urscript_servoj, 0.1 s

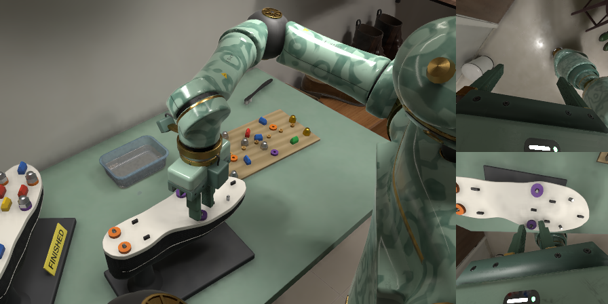R joints 109 24 -88 109 -117 112 68, 433 -54 190, 0 1 -100, -33 -94 -1, 27. L joints 126 13 70 109 24 116 14, 202 580 300, 0 0 -100, 0 -100 0, 110. Torso joints 259. Base. Camera 273 466 787, 16 -74 -66, -97 -23 2
servoj([1.9105, 0.4146, -1.5398, 1.9046, -2.0499, 1.9588, 1.1890]) # right
rq_move(193) # right
servoj([2.1991, 0.2206, 1.2174, 1.9073, 0.4117, 2.0241, 0.2432]) # left
rq_move(0) # left
set_torso([0.259])
set_base([0.000, 0.000, 0.0000])

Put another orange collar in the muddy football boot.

servoj([1.9544, 0.5022, -1.5286, 1.9393, -2.0188, 1.9922, 1.1471]) # right
servoj([2.1992, 0.2193, 1.2168, 1.9088, 0.4112, 2.0239, 0.2429]) # left
set_base([0.000, 0.000, -0.0002])
